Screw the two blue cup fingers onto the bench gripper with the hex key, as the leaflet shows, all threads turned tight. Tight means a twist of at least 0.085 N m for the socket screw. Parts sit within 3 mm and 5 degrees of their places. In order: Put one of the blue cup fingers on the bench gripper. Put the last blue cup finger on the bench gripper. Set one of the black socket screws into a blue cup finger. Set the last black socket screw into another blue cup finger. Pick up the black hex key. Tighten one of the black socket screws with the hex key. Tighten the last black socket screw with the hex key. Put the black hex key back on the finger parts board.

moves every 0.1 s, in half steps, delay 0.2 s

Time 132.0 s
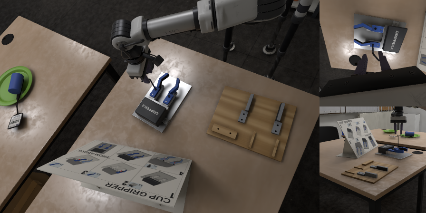C565 R452666350504600500479501402032e539602356

R502530499
R502530499500500500468
R500520500
hold
R500500500
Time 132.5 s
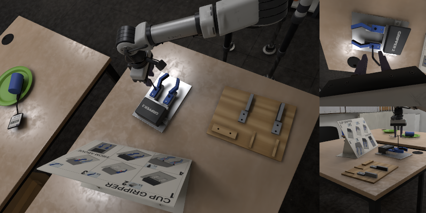C565 R452672349502600500479501402032e541604354

hold
hold
hold
hold
R500500500500504500500
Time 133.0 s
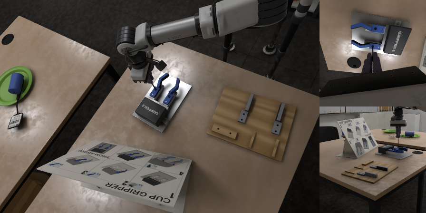C565 R452673349502600500479501402004e540604354

R500500500501522502500
R501500502501548502500
R501502502500578503500
R501502502500600503500
R501502502500612500500
R501502502500614500500
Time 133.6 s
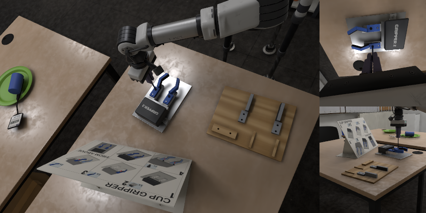C565 R452673349501600499449500414004e541606353

R500502500500614500500
R500502500502614499500
R500504500502616499500
R500504500502616499500
R500504500502614499500
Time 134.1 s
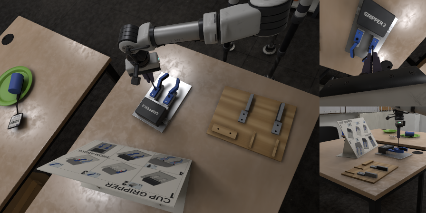C565 R452673350500600498400500499004e542610351

R500504500502614499500
R500504500502614499500
R500504500502616499500
R500504500502616499500
R500504500502614499500
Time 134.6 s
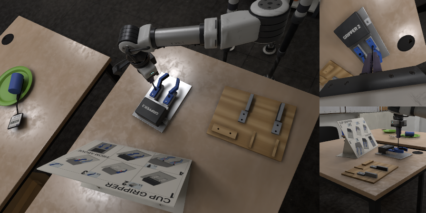C565 R452673350500600499449501586004e542615349

R500504500502614499500
R500504500500614500500
R500504500500616500500
R500504500502616499500
R500504500502614499500
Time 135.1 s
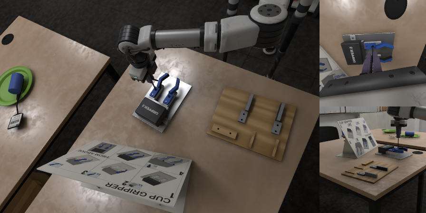C565 R452673350500600499549501587004e542619349

R500504500502614499500
R498504501502614499500
R498504501500614500500
R498504501500616500500
R500504500502616499500
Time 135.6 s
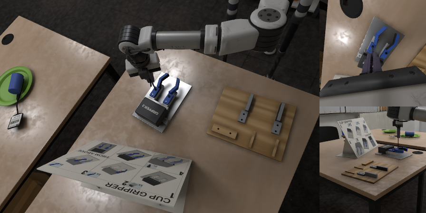C565 R452673350501600499600499502004e542621348

R497504500502614499500
R498504501502612499500
R498504501500602500500
R498504501500584500528
R498504501500550500500
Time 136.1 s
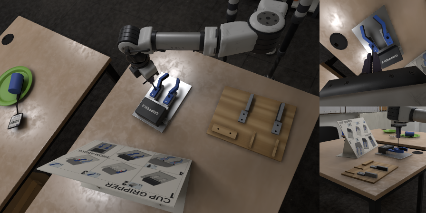C565 R452673350501600499553499415004e542623348

hold
hold
hold
hold
R500498500500498500500
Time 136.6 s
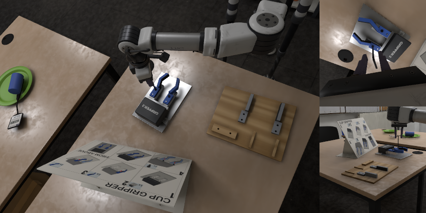C565 R452674350501600498516498401032e542624348

R500484500500484500500
R500470500500464500500
R500466500500432500500
R499470498500402500500
R499484498500386500500
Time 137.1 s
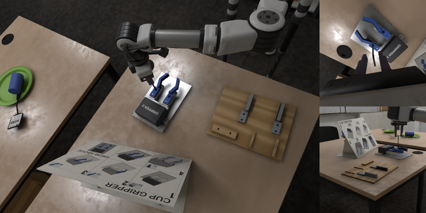C565 R452669350501600499533498406032e542622348

R500494500499384498500
R500500500499382498500
R500500500497382500500
R499500498497384500500
R497500500497384500500
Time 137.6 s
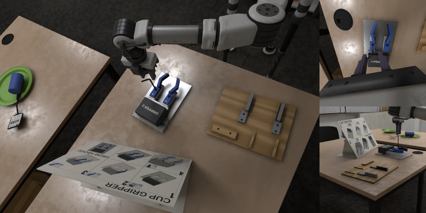C565 R452666350502600499598498480032e541618349

R498502501497382500500
R500500500497382500500
R500498500496384498500
R499500498496384498500
R497500500497384500500
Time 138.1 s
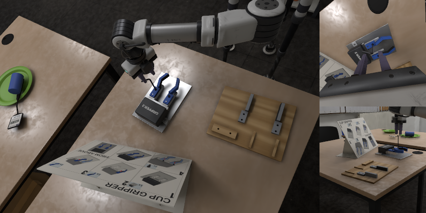C565 R452666350503600500573498569032e540615350

R500500500496382501500
R500500500494382499500
R500500500494384499500
R500500500496384501500
R502500499496384501500
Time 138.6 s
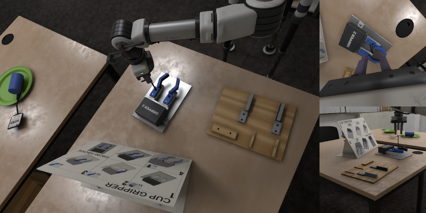C565 R452666349504600500475501597032e540611352

R502500499496382501500
R500500500494382499500
R500500500494384499500
R500500500494384499500e500494503
R500500500496384501500e502508496
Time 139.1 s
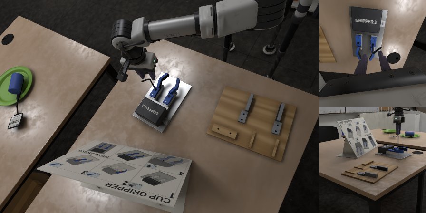C565 R452666349504600500403504526032e540606353

R500502500496382501500
R500500500494382499500
R500498500494386499500
R500500500497402500500
R500500500497424500500
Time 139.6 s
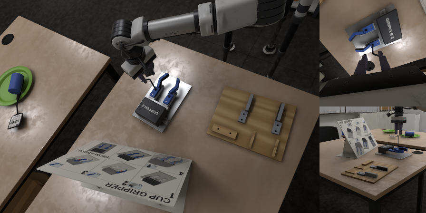C565 R452666349504600499438502421032e540605354

R500500500497458500500
R500500500498484501500
hold
hold
hold
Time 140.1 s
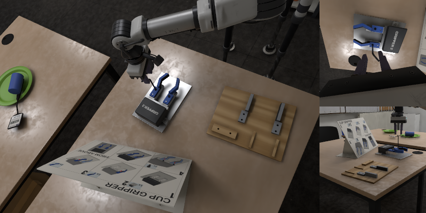C565 R452666349504600499480500402032e539601356

R501510502501502502500
R501522502502502503500
R500530500
R500530500500500500468
R500520500
hold
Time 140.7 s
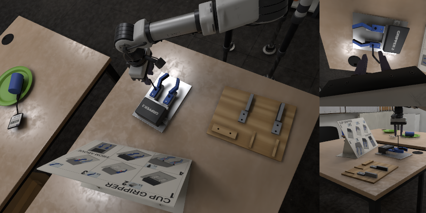C565 R452670350502600500479501402032e540603355

hold
R500500500
hold
hold
hold
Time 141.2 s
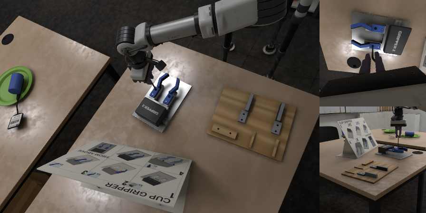C565 R452673350502600500479501402008e540604354

R500500500500504500500
R501500502501524502500
R501502502501548502500
R501502502501576502500
R501502502501598502500
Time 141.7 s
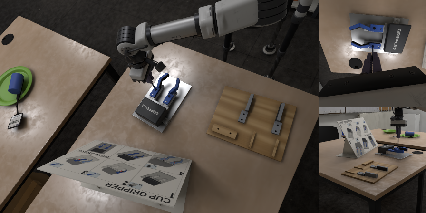C565 R452673350502600500468500405004e540604354

R501502502501608502500
R501502502500612500500
R500504500500612500500
R500504500502610499500
R500504500502610499500
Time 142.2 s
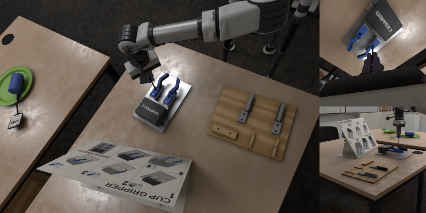C565 R452673350501600498406500467004e542608352

R500504500502612499500
R499504498502612499500
R499504498502612499500
R499504498502612499500
R499506498501612502500
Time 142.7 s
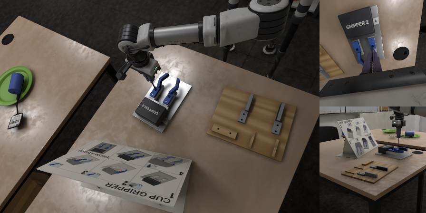C565 R452673350501600498422502563004e542613350

R499506498501610502500
R499506498500610500500
R497506500500612500500
R497506500500612500500
R497506500501612502500
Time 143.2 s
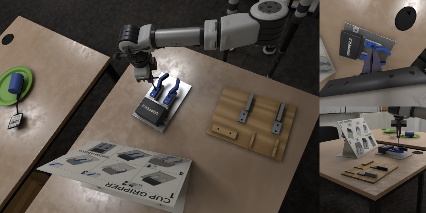C565 R452673350501600498501502600004e542617349

R498506501503612500500
R498506501502612499500
R498506501500612500500
R498506501502612499500
R498506501502612499500
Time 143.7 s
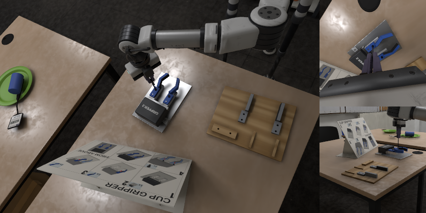C565 R452673350500600498591500542004e542620348

R498506501502612499500
R498506501503608500500
R498506501503590500500
R498506501502570499500
R498506501500560500500
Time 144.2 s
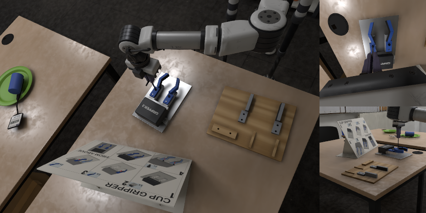C565 R452673350500600499585499448004e542622348

R498506501500558500500
R498506501502558499500
R498506501502554499500
R498506501500536500500
hold
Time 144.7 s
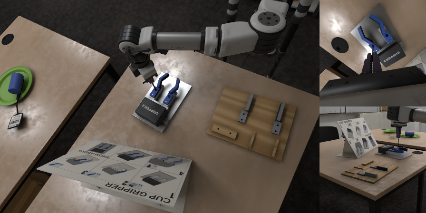C565 R452673350500600499547499411004e542623348

hold
hold
R498504501500516500500
R498504501500528500500
R498504501499534498500
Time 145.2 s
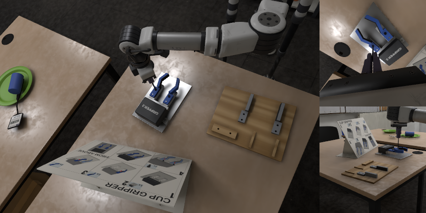C565 R452673350500600499536499407005e542624348

R498504501499534498500
R498504501499524498500
hold
hold
R498506501500492500500
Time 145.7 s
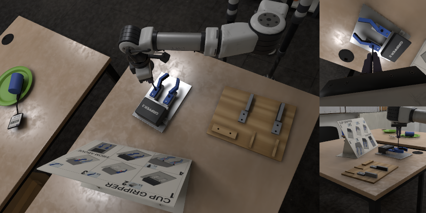C565 R452673350500600499514499401005e542624348

R498506501500480500500
R498506501500474500500
R498508501500474500528
R498508501500482500500
hold
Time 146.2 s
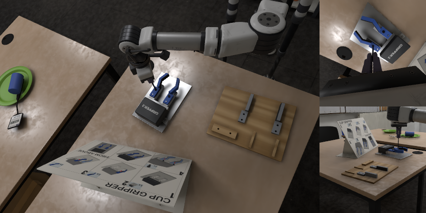C565 R452673350500600499527499404004e542624348

hold
hold
hold
R500498500
hold
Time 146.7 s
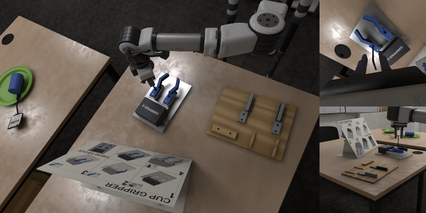C565 R452674350500600499532499405033e542624348

hold
R500478500
R500460500500494500500
R500458500498466501500
R500470500498434504500
R499484498495408506500
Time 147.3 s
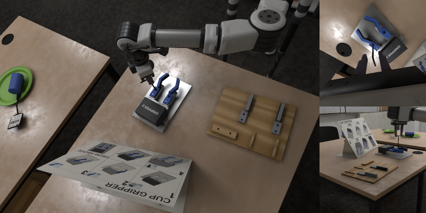C565 R452669350500600499536499407033e542622348

R499494498493394505500
R499498498493388505500
R498498497491386504500
R498498497490386503500
R498498497490386500500
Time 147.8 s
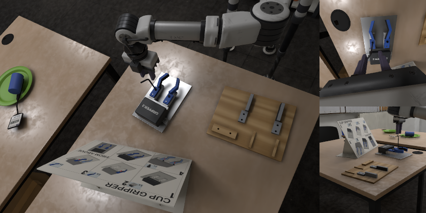C565 R452665349499600493595499469033e543617349

R498498494492386499500e472496515
R500498493490386497500
R500500493492386496500
R500498493494386495500
R501498492495386493500
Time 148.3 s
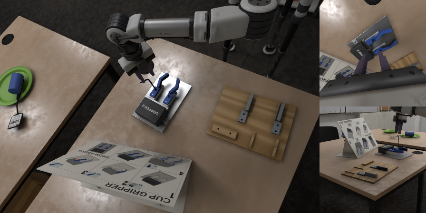C565 R451665348511599488575500566033e536614353

R501498492495386493500
R501498492497388492500
R503498493499388491500
R503498493500386490500
R504498492506388488500
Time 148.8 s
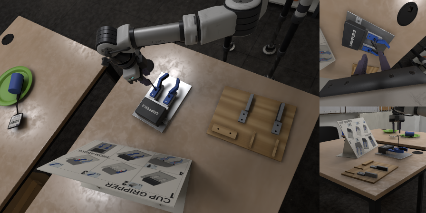C565 R452664346522597504482500598033e528614357

R506496491516390481500
R507496490527394476500
R507496493537396479500
R507496493540398487500
R506498491541400496500
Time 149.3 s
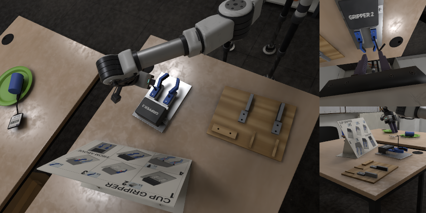C565 R453664344519592535411501546033e525620359

R504504495540406501500
R502526506527436503500
R495548518512470504500
R489552530504492502500
R491544529
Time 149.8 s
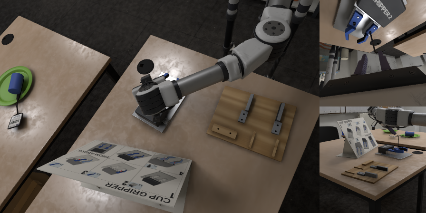C565 R454665343481574565406504467033e546629345

R495530523
R494520516501500502468
R496510508
R498502504500500500500
hold
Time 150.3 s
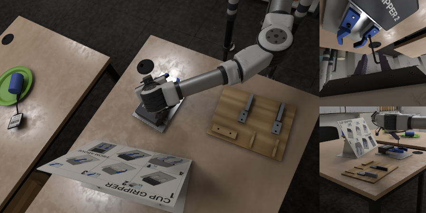C565 R452676349477572565407503464033e550635344

hold
hold
hold
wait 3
R500480500
R505462497497500500500
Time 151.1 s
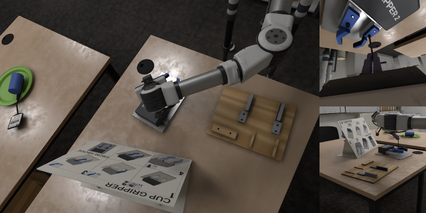C565 R452676350477572565407503464005e550635344

R525460487489494495500
R548472474480488492500
R572490459471484486500
R584504453466482483500
R590512451463480479500
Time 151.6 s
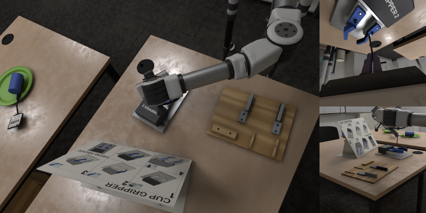C565 R457669347477578558409503460005e556628342

R592514450463480479500
R591514448465482478500
R591514448465482475500
R591514448466480473500e545454515
R589514449467480474500e541474510
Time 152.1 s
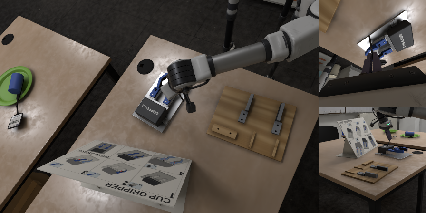C565 R480671334484595527418502443005e576613342

R588514448469482473500e537496503
R588516448469482470500e532508500
R588516448469480470500e524506500
R590516446471480469500e516490506
R590514446471480466500e506480508
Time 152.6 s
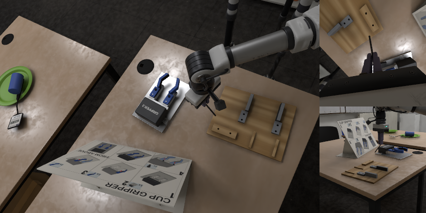C565 R503675321506600497430502429005e587608345

R591514445473482465500e504496502
R591514445473482465500e505512497
R591518445476480466500
R588518448477482465500
R583518448479482466500
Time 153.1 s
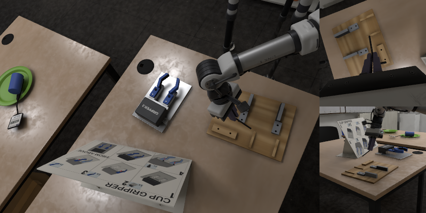C565 R525679308534591478442501418005e590607345

R569532459483486473500
R550546470489490478500
R524556485
R508556494498498497500
R500542500
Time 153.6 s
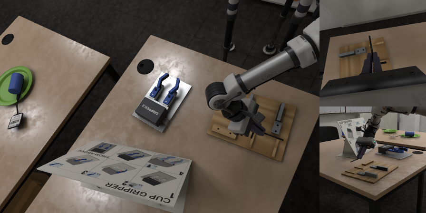C565 R547687295563572470457500410005e587610344

R498528501
hold
R500504500
hold
hold
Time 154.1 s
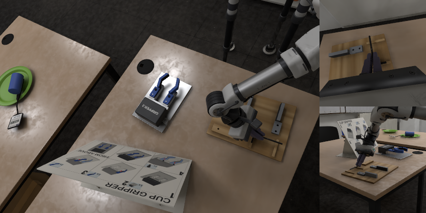C565 R548696294564570470458500409005e586616342

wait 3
R501510502499500498500
R501520502
R500522500
R500516500500500500519
R500508500
hold
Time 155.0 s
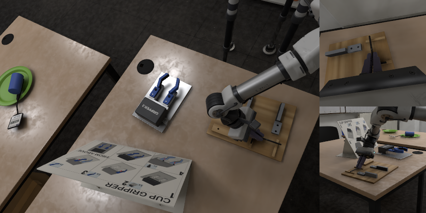C565 R548699294565570470458500409005e585618342

hold
hold
hold
hold
hold
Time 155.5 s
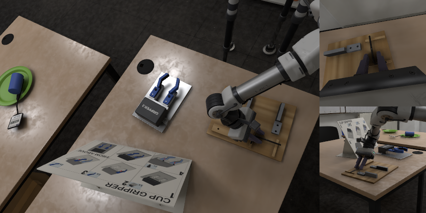C565 R548700294565570469458500409024e585618341

R500478500
R498452501500500500540
R492426503500500500540
R486414505500500500540
R481418508500500500540
R481432508500500500537
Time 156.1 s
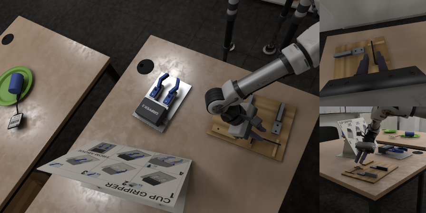C565 R547689295565570469457500410026e586613343

R485454506
R491472504
R495486503
hold
hold
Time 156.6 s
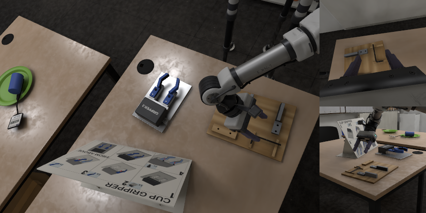C565 R543676296564570469457500410071e585605345

hold
hold
hold
hold
hold
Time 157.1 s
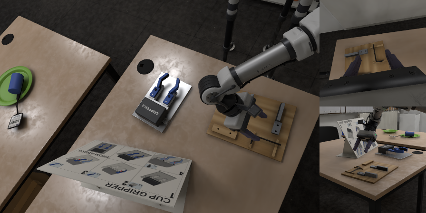C565 R543675297564570469457500410071e585604345

hold
hold
hold
